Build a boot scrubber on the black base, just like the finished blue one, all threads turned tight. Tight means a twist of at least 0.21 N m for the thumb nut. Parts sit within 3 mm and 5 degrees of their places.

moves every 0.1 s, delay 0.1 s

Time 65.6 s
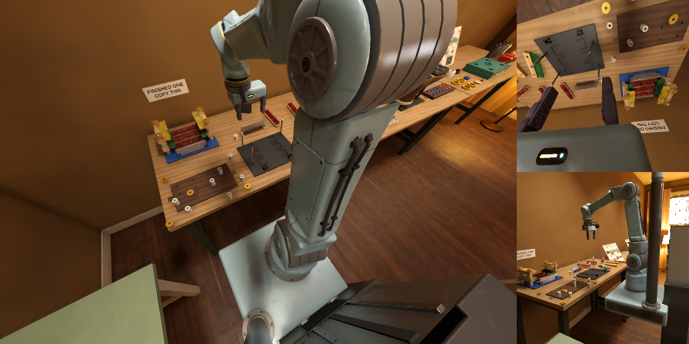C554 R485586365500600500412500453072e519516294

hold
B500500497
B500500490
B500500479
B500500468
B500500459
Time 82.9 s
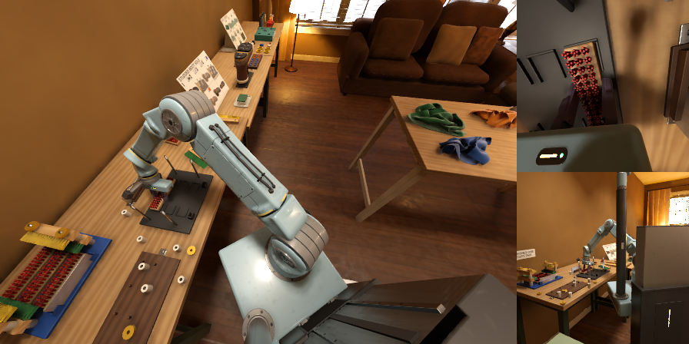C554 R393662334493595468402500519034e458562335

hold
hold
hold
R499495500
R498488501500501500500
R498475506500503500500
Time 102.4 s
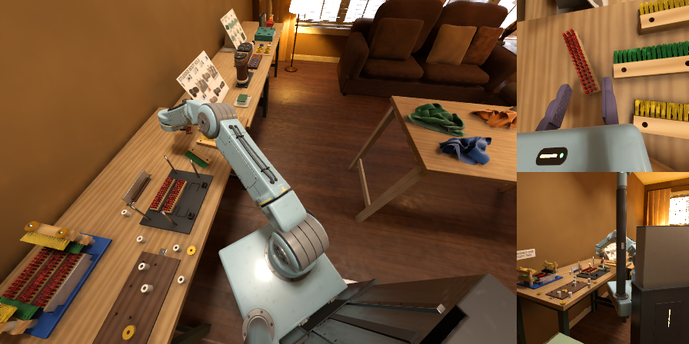C554 R408648442502564577600499498048e468583359

R497504511502488501500e513506511
R498502504
hold
hold
hold
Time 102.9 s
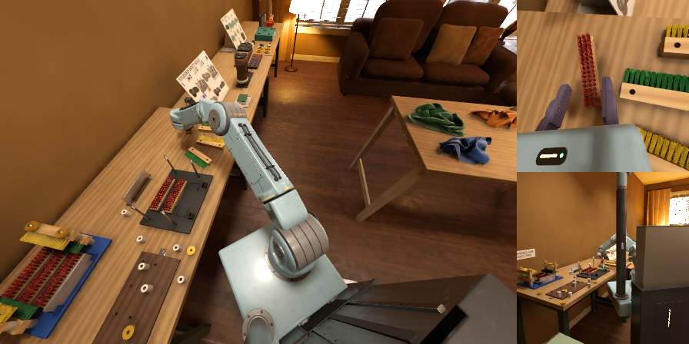C554 R407650448486561578598500518048e474586363

R498505503
R495511506499500500500
R494519507
R495524506
R496524504
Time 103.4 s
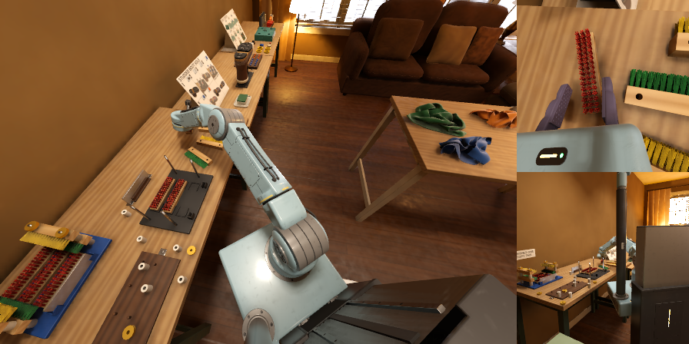C554 R405656450486562577598500518048e472591364

R498519501
R497511499
R494505499
R495502499
hold
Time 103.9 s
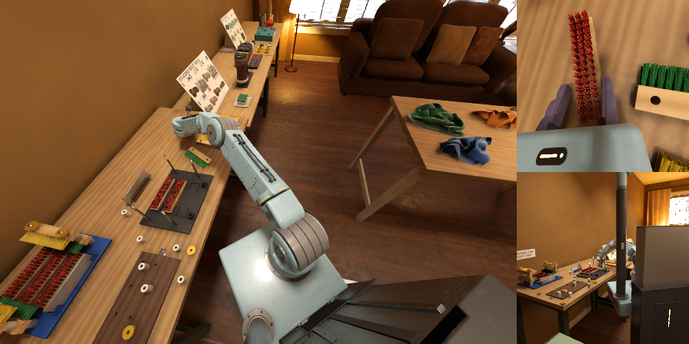C554 R403663450486562577598500518048e468599364

hold
R500499500500500500460
R500500500500500500460
R500500500500500500460
R500500500500500500461
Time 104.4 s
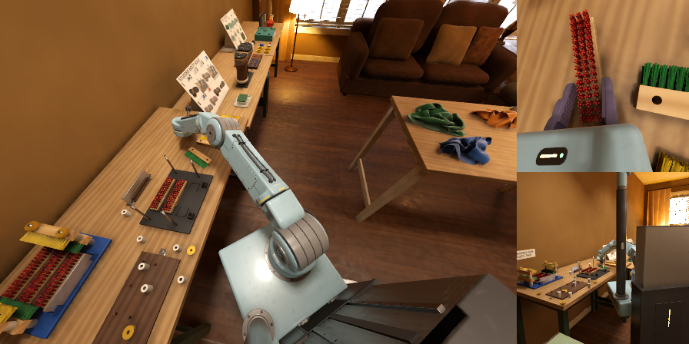C554 R403663450486562577598500518034e468600364

hold
hold
hold
hold
R500493500
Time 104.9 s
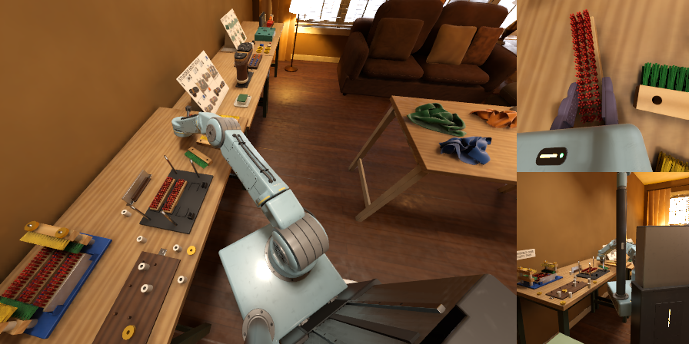C554 R403663450486562577598500518033e468600364

R499486497500501500500
R497481485500504500500
R494482471500507500500
R491485458500509500500e487472483
R490489450500512500500e484475479
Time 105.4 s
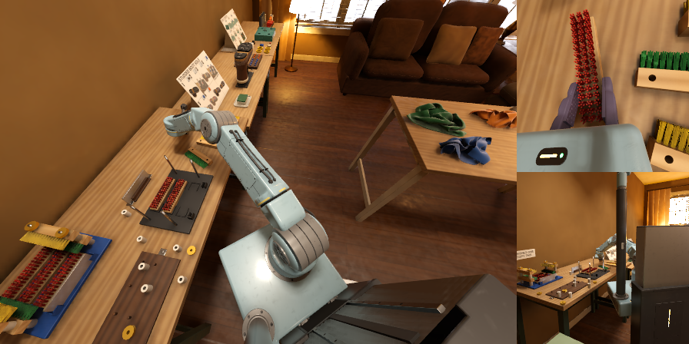C554 R401655442492562578599500510033e466591360

R489491446500513500500
R488492445500513499500
R488498444500513499500
R489506446500513500500
R491514452500512500500
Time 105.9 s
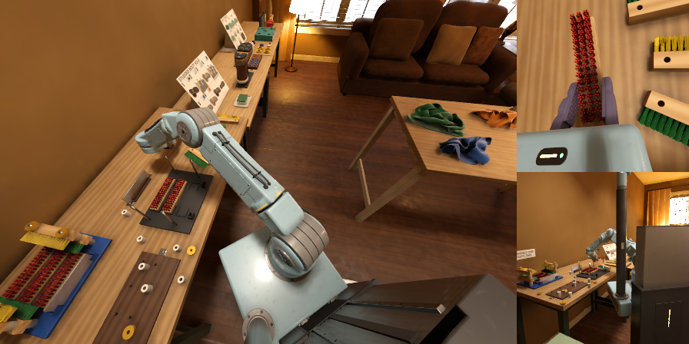C554 R395652412509562578599501487033e456580347

R492520459500510499500
R494519472500507499500
R496512484500504500500
R499509493e497507500
R500509497e500506503
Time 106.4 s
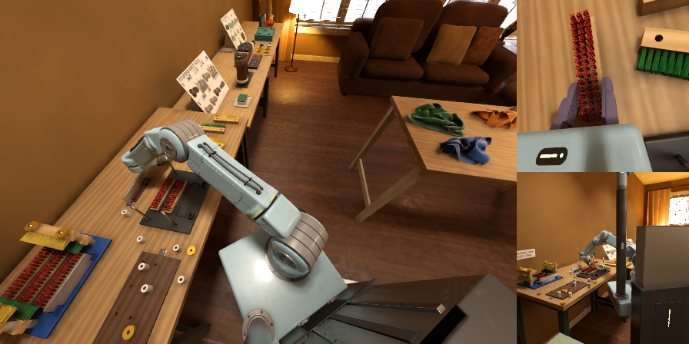C554 R391660396520562576597501474033e446584337

R500508500
R500506500
R500504500
hold
hold
R500500500
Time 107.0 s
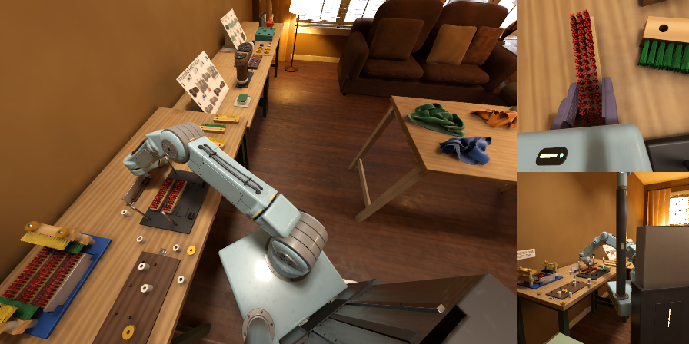C554 R391663396520562576597501474033e446586338

hold
hold
hold
R500500500500500500510
R500500500500500500509
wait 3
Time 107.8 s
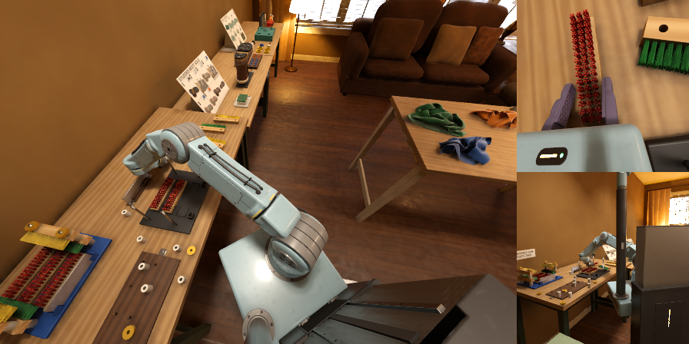C554 R391663396520562576597501474042e446586338

hold
R502496500
R504490500499500500500
R504479502495500501500
R504472505490500503506
R507477511481500506500
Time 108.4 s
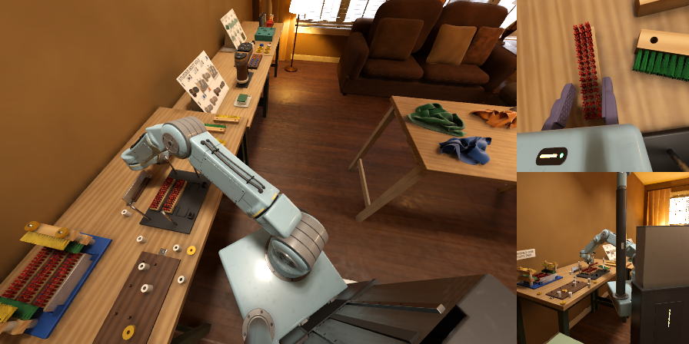C554 R393657396519566573597500474042e448582339

R510488514475500507500
R510495515475500507500
R507498512477500506500
R505499509483500505500
R504499506490501503500
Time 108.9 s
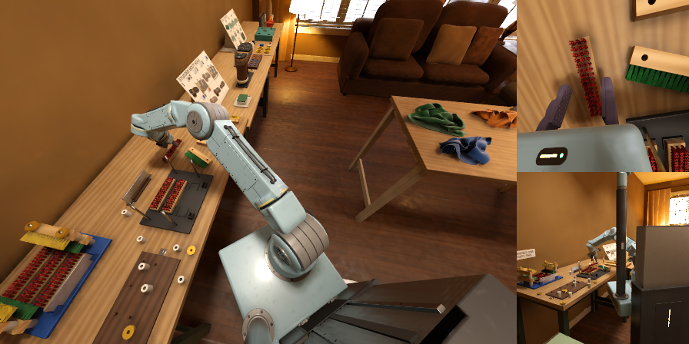C554 R397652403510591539597500474048e462578351

hold
R501501501499500501500
hold
R500499500500500500500
hold
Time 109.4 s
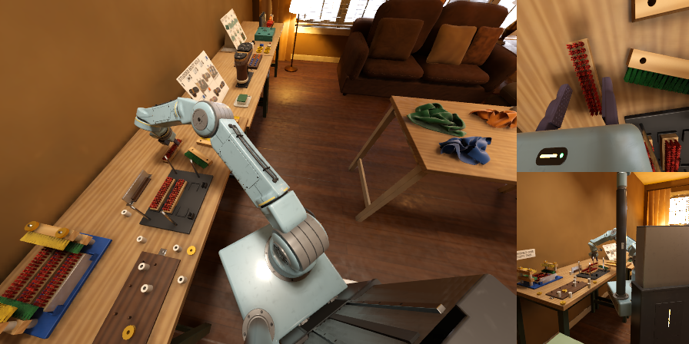C554 R398652404508594533596501474048e465580354

hold
R499505504
R497511507
R496519508500500499500
R497524507e494523505
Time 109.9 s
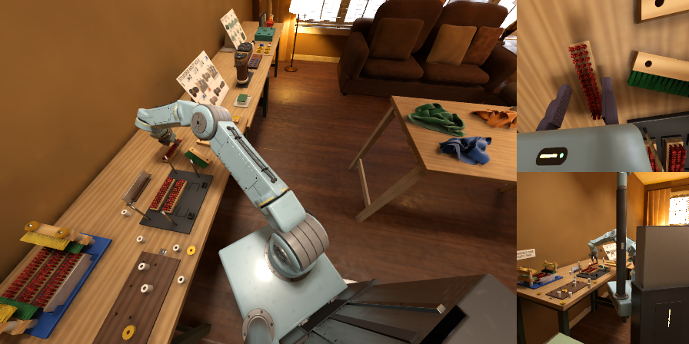C554 R397655406509594533596501474048e463582355

R498524504
R500520502
R497511501
R494505502
hold
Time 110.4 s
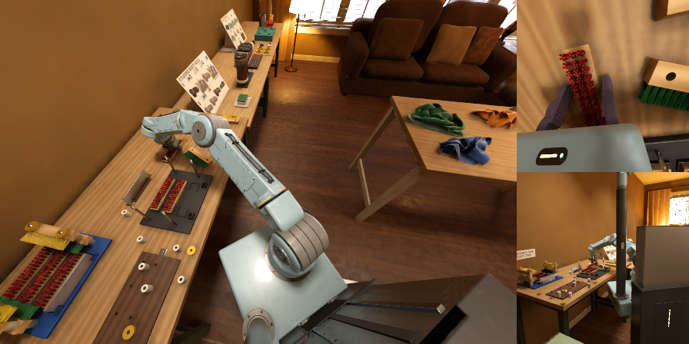C554 R396665408509594533596500473048e461592356

R498500500
hold
R500500500500500500460
R500500500500500500460
R500500500500500500460
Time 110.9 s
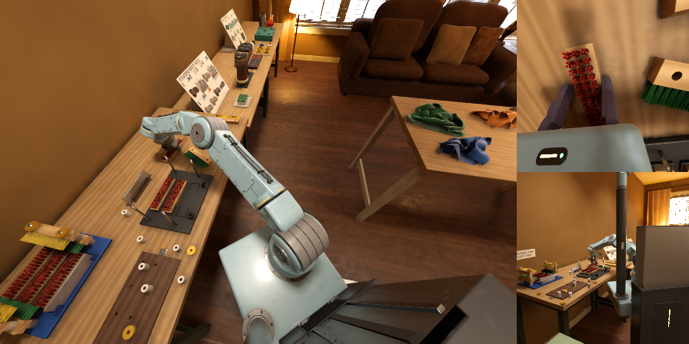C554 R395665408509594533596500474041e459593355

R500500500500500500464
hold
hold
hold
hold
R500493500
